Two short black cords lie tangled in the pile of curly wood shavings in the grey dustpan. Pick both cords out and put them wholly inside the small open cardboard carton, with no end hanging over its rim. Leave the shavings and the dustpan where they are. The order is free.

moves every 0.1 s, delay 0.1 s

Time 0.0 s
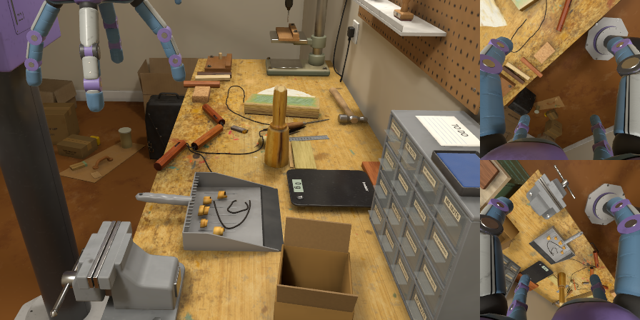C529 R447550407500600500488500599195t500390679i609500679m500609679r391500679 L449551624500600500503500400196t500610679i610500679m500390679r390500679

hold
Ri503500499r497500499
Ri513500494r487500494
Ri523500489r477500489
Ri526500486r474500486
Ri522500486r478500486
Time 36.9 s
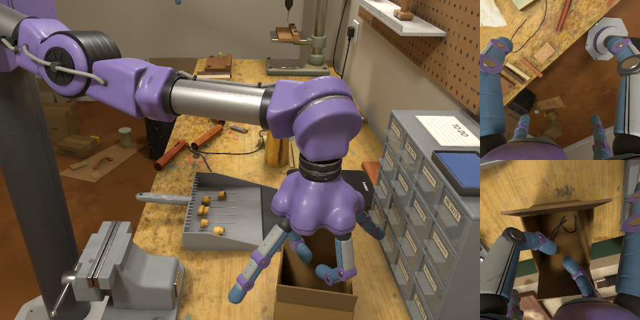C529 R529618375505600498548496413024t500478663i641500662m500521662r355500658 L449551624500600500503500400196t500610679i610500679m500390679r390500679

R496454502501500501500
R493451503501500502500i502500498
R489450504501500502500
R485453506501500503500
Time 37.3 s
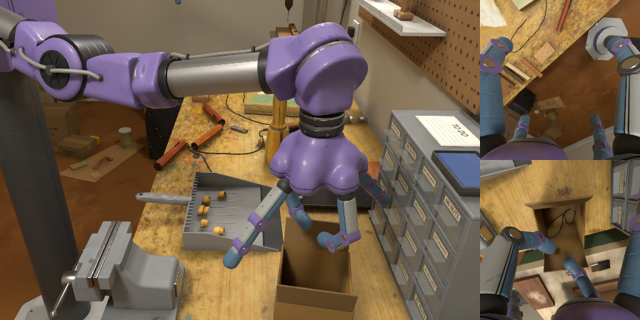C529 R527596376504600498549496413025t500477663i646500658m500522663r354500657 L449551624500600500503500400196t500610679i610500679m500390679r390500679

R483463507502500504500
R485473507
R490486504
hold
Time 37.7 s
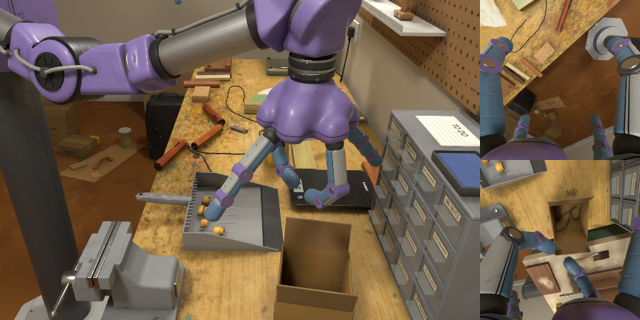C529 R521584379502600499549499413025t500477663i646500658m500522663r354500657 L449551624500600500503500400196t500610679i610500679m500390679r390500679

hold
hold
R500500500500500501500
hold
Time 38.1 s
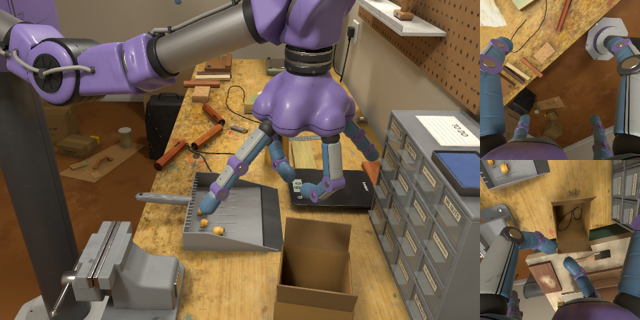C529 R520584379500600500549500413025t500477663i646500658m500522663r354500657 L449551624500600500503500400196t500610679i610500679m500390679r390500679

hold
hold
hold
hold
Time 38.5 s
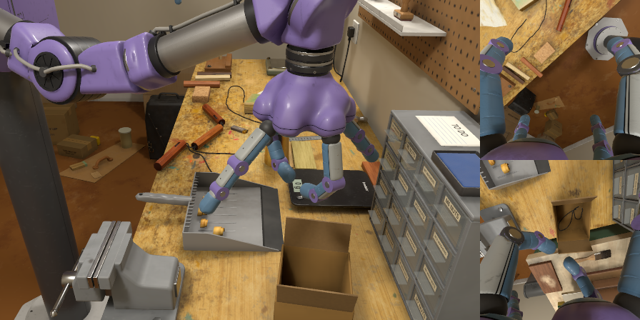C529 R520584379500600500549500413025t500477663i646500658m500522663r354500657 L449551624500600500503500400196t500610679i610500679m500390679r390500679

hold
hold
hold
hold
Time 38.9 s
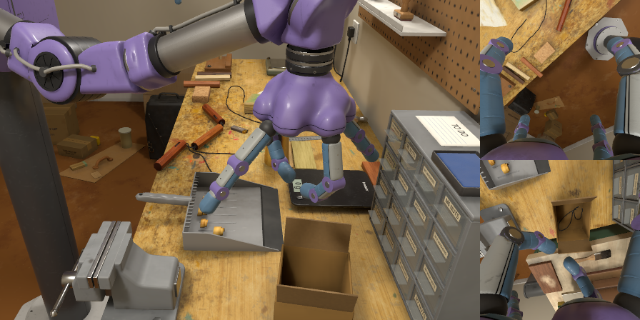C529 R520584379500600500549500413025t500477663i646500658m500522663r354500657 L449551624500600500503500400196t500610679i610500679m500390679r390500679

hold
hold
hold
hold
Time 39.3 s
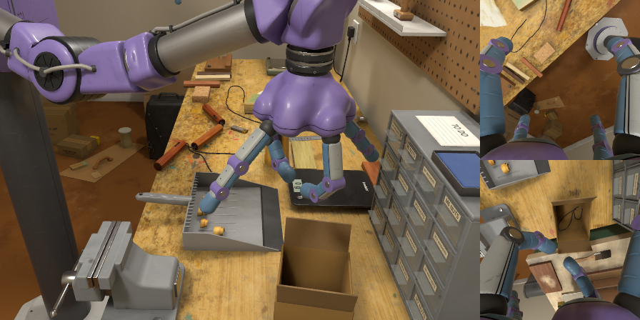C529 R520584379500600500549500413025t500477663i646500657m500522663r354500657 L449551624500600500503500400196t500610679i610500679m500390679r390500679

done
